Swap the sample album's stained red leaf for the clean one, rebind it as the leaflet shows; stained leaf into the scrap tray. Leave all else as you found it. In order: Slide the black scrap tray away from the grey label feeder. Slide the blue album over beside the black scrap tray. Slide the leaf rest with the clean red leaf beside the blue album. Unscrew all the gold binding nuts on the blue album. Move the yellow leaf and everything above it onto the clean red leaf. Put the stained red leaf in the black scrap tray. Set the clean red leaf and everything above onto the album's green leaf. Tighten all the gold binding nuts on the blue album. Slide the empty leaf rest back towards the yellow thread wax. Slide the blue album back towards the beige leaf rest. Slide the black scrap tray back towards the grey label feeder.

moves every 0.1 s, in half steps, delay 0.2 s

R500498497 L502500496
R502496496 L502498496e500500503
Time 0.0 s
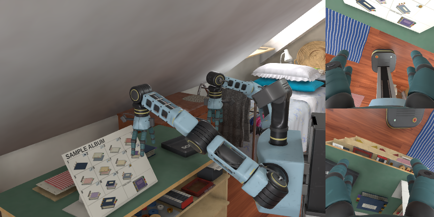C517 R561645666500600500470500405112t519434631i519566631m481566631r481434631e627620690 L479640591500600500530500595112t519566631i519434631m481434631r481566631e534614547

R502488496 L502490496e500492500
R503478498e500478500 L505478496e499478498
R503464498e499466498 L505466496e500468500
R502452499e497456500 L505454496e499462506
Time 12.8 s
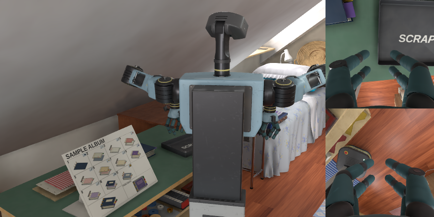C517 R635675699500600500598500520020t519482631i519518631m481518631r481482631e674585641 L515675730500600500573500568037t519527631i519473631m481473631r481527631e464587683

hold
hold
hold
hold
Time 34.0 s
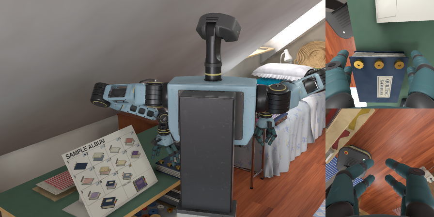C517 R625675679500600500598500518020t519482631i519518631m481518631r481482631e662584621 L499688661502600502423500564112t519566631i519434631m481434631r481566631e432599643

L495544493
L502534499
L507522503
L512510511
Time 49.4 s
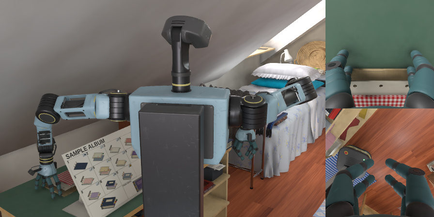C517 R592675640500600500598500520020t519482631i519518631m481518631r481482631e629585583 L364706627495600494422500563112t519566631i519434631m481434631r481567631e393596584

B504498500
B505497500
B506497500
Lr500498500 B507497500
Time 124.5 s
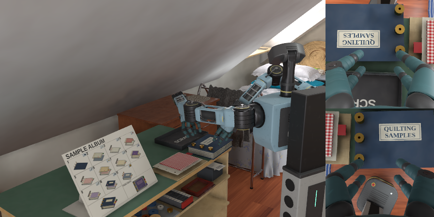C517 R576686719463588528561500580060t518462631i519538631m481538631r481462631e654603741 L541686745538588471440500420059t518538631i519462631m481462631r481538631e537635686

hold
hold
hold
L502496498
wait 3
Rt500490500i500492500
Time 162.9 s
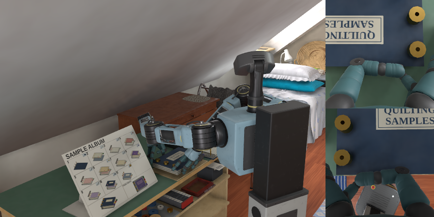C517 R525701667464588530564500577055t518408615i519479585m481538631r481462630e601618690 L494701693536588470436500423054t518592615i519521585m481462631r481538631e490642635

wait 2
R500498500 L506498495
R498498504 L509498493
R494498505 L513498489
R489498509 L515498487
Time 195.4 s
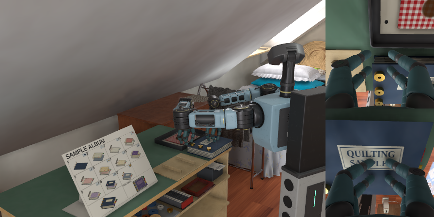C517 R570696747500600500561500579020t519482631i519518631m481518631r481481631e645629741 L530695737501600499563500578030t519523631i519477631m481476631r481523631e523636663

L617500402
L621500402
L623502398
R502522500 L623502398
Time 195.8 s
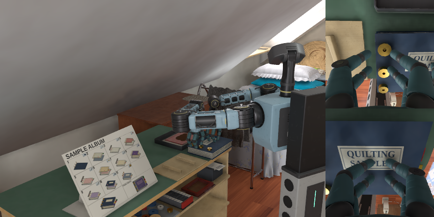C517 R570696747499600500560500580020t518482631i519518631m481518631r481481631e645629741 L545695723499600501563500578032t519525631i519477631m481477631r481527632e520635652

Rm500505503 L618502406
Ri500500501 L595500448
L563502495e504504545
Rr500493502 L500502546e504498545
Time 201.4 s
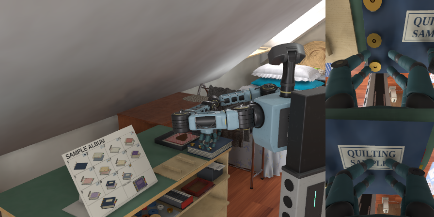C517 R570696747500600500560500580020t518482631i519518631m481519631r481482631e645629741 L559695718500600499564500577031t519523631i519475631m481475632r481523631e520636653

Rm500499501r500499501 L379500602
L400500586m500505499
L437500553m500502499
Rt500500501 Lm500505499
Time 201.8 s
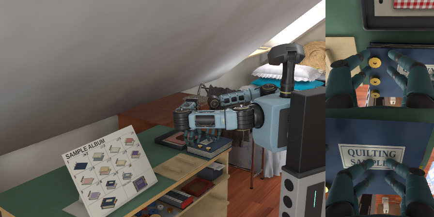C517 R570696747500600500561500579021t518482631i519518631m481518631r481482631e645629741 L537695736501600498564500577031t519523631i519475631m481474632r481523631e522636661

Ri500501501
hold
hold
hold
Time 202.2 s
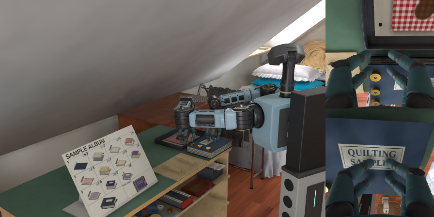C517 R570696747500600500561500579020t518482631i519518631m481518631r481482631e645629741 L531695741501600500564500577030t519523631i519477631m481477631r481523631e524636666

Lm500499500
R504518498t501487500i500513500m500512500r500486501 L502498500t500512500i500488500m500487500r500512500
R504512498t501474499i500525499m500524500r500474500 L502494500t500520500i500480500m500480500r500520500
R504502498t501471499i500529499m500528500r500470500 L502484502
R502484498t500475498i500527498m500527499r500470499 L502474500
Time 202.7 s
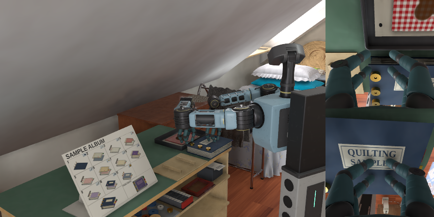C517 R570696747500600500561500580025t519479631i519520631m481520631r481481631e645629741 L531695741500600500564500577040t519529631i519472631m481472631r481527631e524636665

R504468498t500492499i500516498m500521498r500477498 L504466496m500495500
R508454497t499505501i500499500m500507499r500493499 L509460493
R518448496t500509501i500491501m500494500r500507500 L520456482498500498500
R526452496m500490501r500512501 L531454469495502494500m500499500
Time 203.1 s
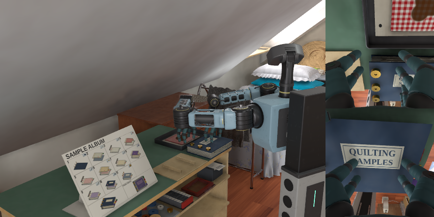C517 R570693747500600500560500580080t519453630i519549630m481548630r481450630e646628742 L531691741500600500564500577069t519543631i519458631m481458631r481542631e523635665

R534454497t500504500m500491501 L542454457493502491500
R542458498 L551452448491502489500
R547460496i500498500r500503500 L555452445489502489500
R547460496 L555454443489500489500
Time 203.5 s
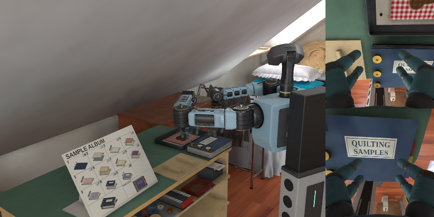C517 R573686747499600500560500580063t519461631i519540631m481541631r481459631e650623745 L535684737503600498565500576069t519543631i519457631m481457631r481543631e522633662

R541466495 L548460450491500491500
R532474497 L537468461493500491500
R522484498 L524480474
hold
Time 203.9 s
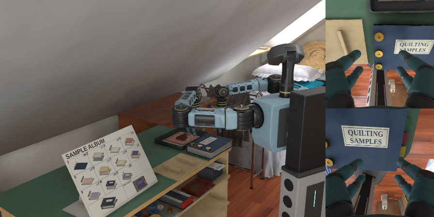C517 R581679746499600501560500580060t519462631i519538631m481538631r481462631e657618749 L544676727508599493565500576069t519543631i519457631m481457631r481543631e521631658

L508496495
L504498496498500500500
hold
hold
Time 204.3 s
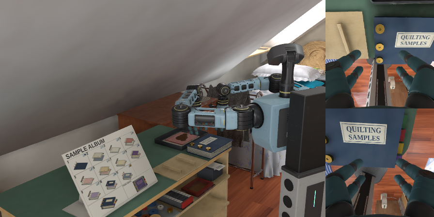C517 R582678746500600500560500580060t519462631i519538631m481538631r481462631e659617750 L546674725511599492565499576069t519543631i519457631m481457631r481543631e521630656

hold
hold
hold
L504498498
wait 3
R502498498
R502492498e498488498 L504492498e500488502
R502480498e498476498 L504482498e500476502
R504466500e498464498 L502466498e500462502
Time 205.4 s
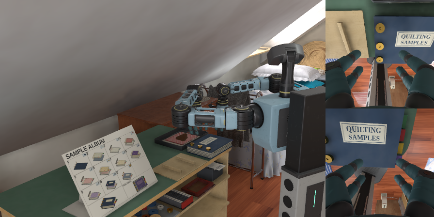C517 R582678746500600500560500580060t519462631i519538631m481538631r481462631e659617750 L547674725510599491565500576069t519543631i519457631m481457631r481543631e521630657

R504452498e498458498 L502452498e502456504
R504444498e498454498 L502444500e502454504
R502446498e498456500 L504446500e502456504
R502448500e498452500 L504446498e502452504
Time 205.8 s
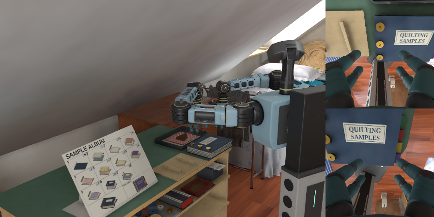C517 R582673746500600500560500580060t519462631i519538631m481538631r481462631e659612750 L547669725510599491565500576069t519543631i519457631m481457631r481543631e521625656

R502446500e498448500 L502444498e500446504
R502440498e498444500 L502440498e500442502
R504440498e498442500 L502440498e500442504
R504440498e498442500 L504438498e502442504
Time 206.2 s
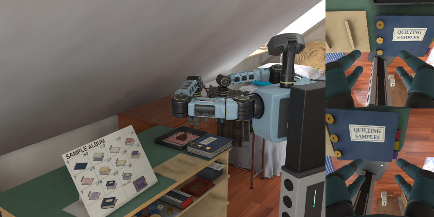C517 R582664746500600500561500580060t519462631i519538631m481538631r481462631e659603750 L547660725510599491565500576069t519543631i519457631m481457631r481543631e521617657

R504442498e498444500 L504442500e502442504
R502442498e498444500 L504442500e502442504
R502440498e498442498 L502440500e500440504
R502442500e498444498 L502442498e500444502
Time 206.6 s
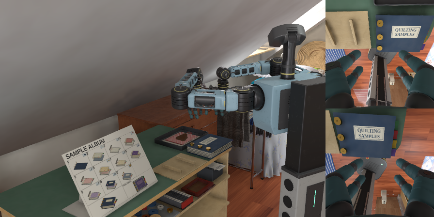C517 R582655746500600500560500580060t519462631i519538631m481538631r481462631e659593750 L547651725510599491565500576069t519543631i519457631m481457631r481543631e521607657

R504446500e498448500 L502444498e500446502
R504448500e498450500 L502448498e500446502
R504454498e498452500 L504454498e500448502
R504466498e498462500 L504466498e500458502
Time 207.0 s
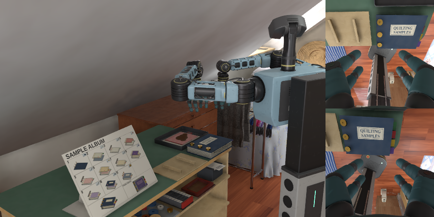C517 R582644746500600500561500580060t519462631i519538631m481538631r481462631e659584750 L547640725511599491565500576069t519543631i519457631m481457631r481543631e521597657

L504480498
hold
R502496498
hold
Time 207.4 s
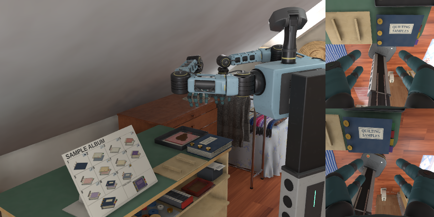C517 R582638746500600500560500580060t519462631i519538631m481538631r481462631e659577750 L547634725510599491565500576069t519543631i519457631m481457631r481543631e521590657

hold
hold
R514504505t500506500i500494500m500494500r500506500 L504504494500498500500t500494500i500506500m500506500r500494500
R527512512t500512500i500488500m500488500r500512500 L507514491500494500500t500488500i500512500m500512500r500488500
R552526527t500512500i500488500m500488500r500512500 L513530485502490502500t500488500m500512500r500488500
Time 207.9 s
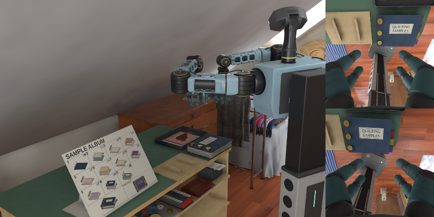C517 R582638746500600500560500580060t519462631i519538631m481538631r481462631e659576750 L547634725510599491565500576069t519543631i519457631m481457631r481543631e521590657

R573538536t500512500i500488500m500488500r500512500 L518544479504484504500t500489500i500512500m500511500r500489500
R590550546500502500500t500510500i500488500m500488500r500512500 L522558474503480506500t500489498i500517497m500517497r500483497
R600556551t500510497i500485496m500484495r500516496 L524564472504476504500t500497500i500504500m500504500r500496500
R604558555t500503500i500497500m500496500r500503500 L525568470504474504500t500487497i500519495m500519495r500481495
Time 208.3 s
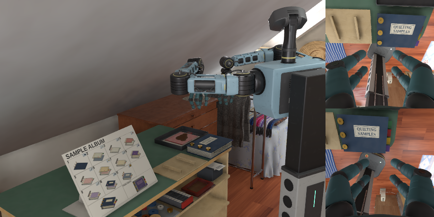C517 R589642750500600500560500580036t519475631i519527631m481527631r481473631e665577754 L548639723510599492561500579046t519530631i519468631m481469631r481531631e520591654

R604558555t500510497i500485495m500484495r500515495 L523568470504474504500t500502501i500496501m500496501r500504501
R604558555500502498500t500522490i500469483m500469483r500531483 L523568470503474506500
R606560555t500504499i500493498m500494498r500507498 L525568468501476506500
R606560555t500491504i500512505m500512505r500489505e588518508 L525568468501476506500
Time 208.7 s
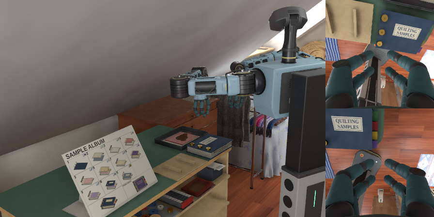C517 R605651759499600500561500579016t519483630i519516629m481515629r481484629e681581760 L552650718508600496549500587022t519520629i519482629m481482629r481518629e520594649

R606560555500502500500 L525568468501476506500
R604558555 L525568470503474506500
R604558553 L525568470503474506500
R600556551500502498500 L523564470501476506500
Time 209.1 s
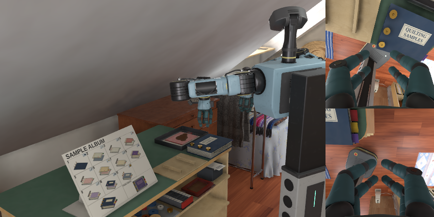C517 R622662769499600500562500579013t519484630i519513629m481514630r481487630e696584761 L555662714505600498536501593037t519527631i519473631m481473631r481527631e520597646

R592552548m500501500 L521560472502478504500
R573542536r500499500 L518548477502482504500
R552530527500502500500 L513534483502488502500
R531516515 L507518491
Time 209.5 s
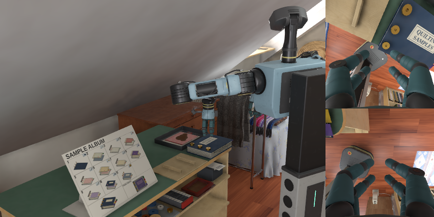C517 R637670776500600500563500578020t519482631i519518631m481518631r481483631e708589760 L558672709502600499524500597037t519527631i519473631m481473631r481527631e520601645

L503508494
L500502496500498500500
hold
hold
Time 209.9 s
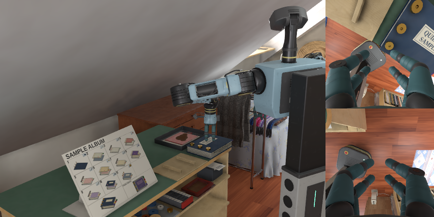C517 R645675781500600500563501577020t519482631i519518631m481518631r481482631e713590759 L560677707500600500517500599037t519527631i519473631m481473631r481527631e520603644

hold
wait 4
L500500498 B499503497
B498511487
B496522473
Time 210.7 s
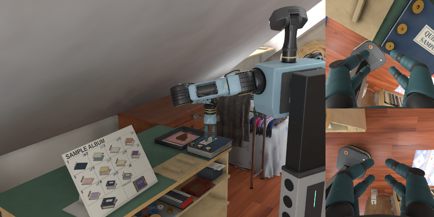C517 R646675781500600500563500577020t519482631i519518631m481518631r481482631e713590759 L560678707500600500516500599037t519527631i519473631m481473631r481527631e520603644

B494534459
L492500494 B493544448
B492552439
B491557433
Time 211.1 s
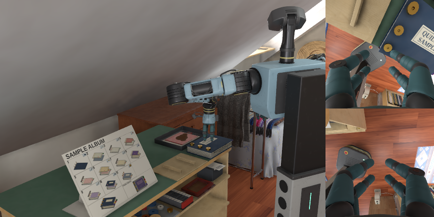C517 R649676776499600500569501572020t519482631i519518631m481518631r481482631e713590749 L558678709500600500524500597037t519527631i519473631m481473631r481527631e513603648

B491559429
B492559428
B492558431
B492553437
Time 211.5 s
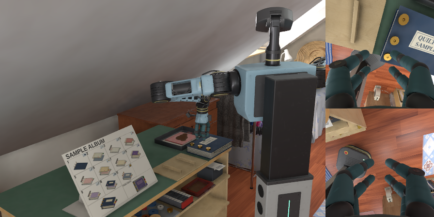C517 R652675760500600500582500557020t519482631i519518631m481518631r481482631e711590721 L549678712500600500542500591037t519527631i519473631m481473631r481527631e494603663

B493545446
B494536457
B496526469
B498514483
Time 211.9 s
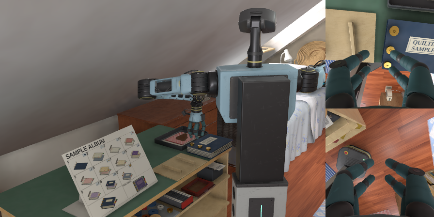C517 R652675746500600500591500541020t519482631i519518631m481518631r481482631e703590696 L542678718501600500559500581037t519527631i519473631m481473631r481527631e480603680

B497506495
B490508501
B479516501
B469525500
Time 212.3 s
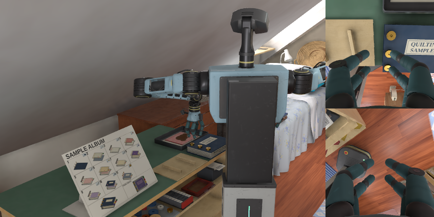C517 R652675741500600500594500535020t519482631i519518631m481518631r481482631e700590688 L541678720500600500564500577037t519527631i519473631m481473631r481527631e476603686

B461532500
B456537500
B454539500
B454538500
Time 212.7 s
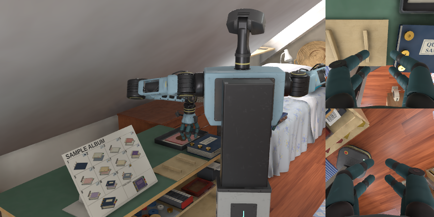C517 R642675729499600500594501535020t519482631i519518631m481518631r481482631e689590676 L530677708500600500564500577037t519527631i519473631m481473631r481527631e464602673

B457535501
B464530501
B472523500
B482515500
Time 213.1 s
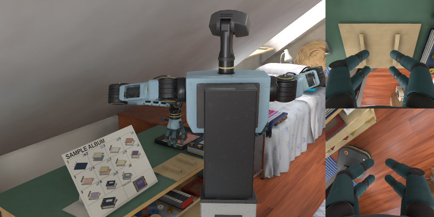C517 R623675711500600500594500535020t519482631i519518631m481518631r481482631e671590658 L512678690500600500564500577037t519527631i519473631m481473631r481527631e447603655

B492506500
hold
hold
hold
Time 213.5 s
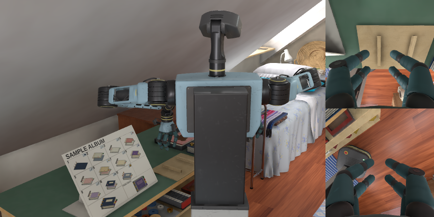C517 R615675703500600500594500535020t519482631i519518631m481518631r481482631e663590651 L503678681501600500563500577037t519527631i519473631m481473631r481527631e439603647

hold
hold
hold
hold
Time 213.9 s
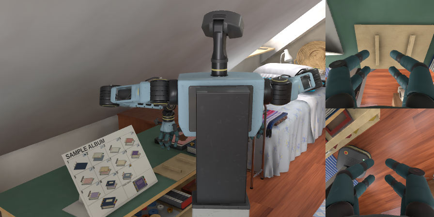C517 R616675704500600500594500535020t519482631i519518631m481518631r481482631e663590651 L505678682500600500564500577037t519527631i519473631m481473631r481527631e439603647

hold
L505510496
L504524489
L508548483
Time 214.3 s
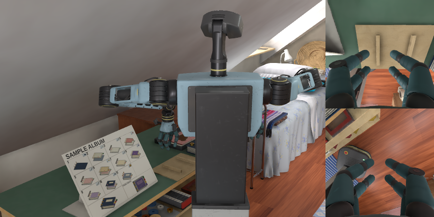C517 R616675703500600500594500535020t519482631i519518631m481518631r481482631e663590651 L504678682500600500564500577037t519527631i519473631m481473631r481527631e439603647

L513568481
L517580479500498500500
L517582479
L512572483
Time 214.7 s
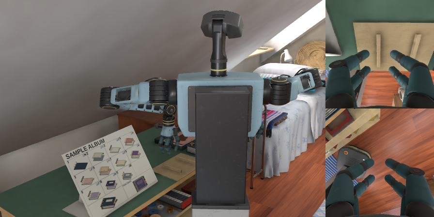C517 R616675703500600500594500535020t519482631i519518631m481518631r481482631e663590651 L506684680500600499564500577038t519527631i519473631m481473631r481527631e440606648

L507562486
L503552492
L500544496
L499534498
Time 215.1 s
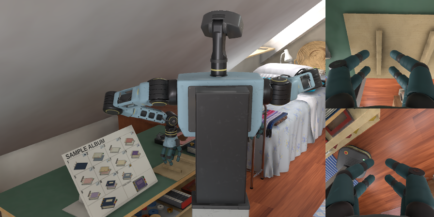C517 R616675703500600500594500535020t519482631i519518631m481518631r481482631e663590651 L508697677500600499563501578038t519527631i519473631m481473631r481527631e444611650

L499524498
hold
hold
hold
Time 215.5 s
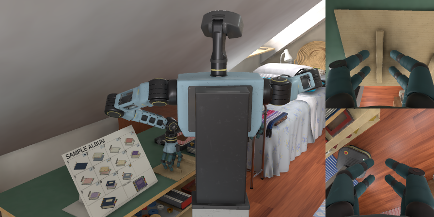C517 R616675703500600500594500535020t519482631i519518631m481518631r481482631e663590651 L508704677500600499563501578038t519527631i519473631m481473631r481527631e445614650

hold
Lt500495500i500505500m500505500r500495500
hold
Lt500495500i500505500
Lt500495500i500505500m500505500r500495500
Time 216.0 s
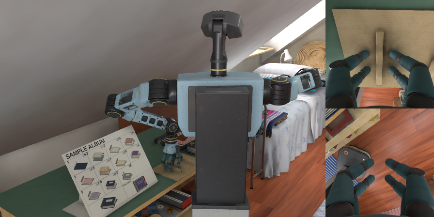C517 R616675703500600500594500535020t519482631i519518631m481518631r481482631e663590651 L508705677500600499563500578034t519524631i519475631m481475631r481525631e445614650

Lt500495500i500505500m500504500r500496500
Lt500495500i500505500m500504500r500496500
Lt500495500i500505500m500504500r500496500
Lt500495500i500505500m500504500r500496500
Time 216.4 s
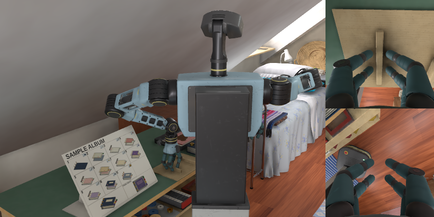C517 R616675703500600500594500535020t519482631i519518631m481518631r481482631e663590651 L508704677500600499563500578021t519518631i519480631m481480631r481520631e445614650

Lt500495500i500505500m500504500r500496500
Lt500495500i500505500m500504500r500496500
Lt500495500i500505500m500504500r500496500
Lt500501500i500501500m500504500r500496500
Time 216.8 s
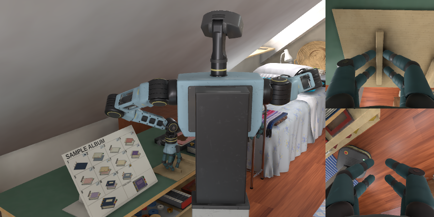C517 R616675703500600500594500535020t519482631i519518631m481518631r481482631e663590651 L508704677500600500563500578010t519513631i519486631m481484631r481516631e445614650

Lt500501499i500500499m500499500r500496500
Li500500499m500499500r500496500
Lt500490496i500514494m500512495r500489495
Lt500475487i500536478m500535479r500467479
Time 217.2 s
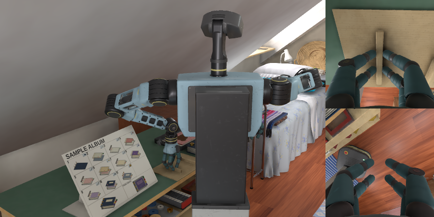C517 R616675703500600500594500535020t519482631i519518631m481518631r481482631e663590651 L508704677500600500563500578011t519513631i519486631m481486631r481512631e445614650

Lt500464475i500549456m500548457r500454457
Lt500463470i500550448m500549450r500453449
Lt500463471r500453450
hold
hold
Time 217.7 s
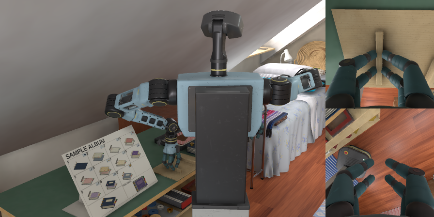C517 R616675703500600500594500535020t519482631i519518631m481518631r481482631e663590651 L508705677500600499563500578004t519509630i519489631m481489630r481509630e445615650

Le504486514
L501498497e508470527
Le514454540
Le519446546
Le526440550
L499498498e533440551
